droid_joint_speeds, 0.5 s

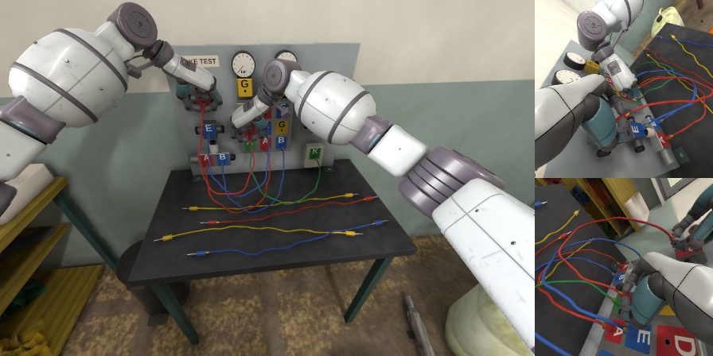R joints 110 20 -61 70 81 -70 -55, 935 28 195, 37 -6 -93, -1 100 -7, 0, tips 23 43 133, 27 70 136, 9 56 79. L joints 112 35 -52 76 87 -78 -55, 925 166 307, 36 5 -93, -12 99 0, 0, tips 24 -43 133, 27 -71 135, 9 -56 79. Torso joints 314. Base. Head -3 38. Camera 255 -4 557, 79 -3 -62, -4 -100 0

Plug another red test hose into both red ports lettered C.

[0.09, -0.15, 0.03, -0.35, 0.16, -0.21, -0.07, 1.00, 0.000, 0.000, 0.000, 0.000, 0.000, 0.000, 0.000, 0.000, 0.000, 0.10, -0.12, -0.01, -0.28, 0.12, -0.19, -0.02, 1.00, 0.000, 0.000, 0.000, 0.000, 0.000, 0.000, 0.000, 0.000, 0.000, 0.000, 0.000, 0.000, 0.000, 0.00, 0.00]
